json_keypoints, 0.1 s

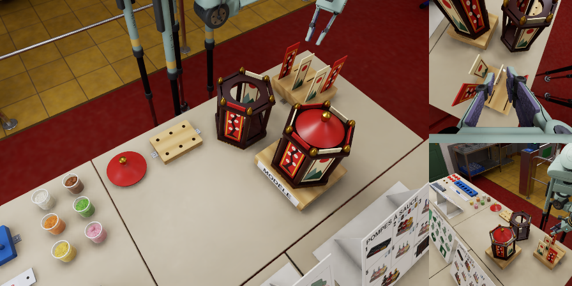R 645 44 272, 5 -53 -85, -99 -11 1, 24. Base. Camera 893 -842 902, -33 44 -84, 78 62 2
{"arm": {"points": [639.1, 107.4, 374.2, 666.5, 46.5, 272.1, 622.8, 41.7, 272.7]}, "base": [0.0, 0.0, 0.000]}

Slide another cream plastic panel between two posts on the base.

{"arm": {"points": [651.0, 101.0, 375.6, 668.7, 36.9, 273.3, 624.8, 39.4, 273.6]}, "base": [0.0, -0.2, 0.000]}
